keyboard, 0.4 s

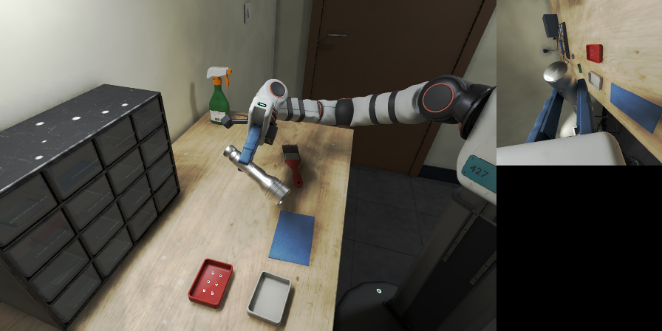R -10 364 493, -33 44 -84, -5 88 48, 29. Camera 534, 0 59 80, 100 0 0

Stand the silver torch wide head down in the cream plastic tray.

> d8 r5 s47 q9 j14 x29
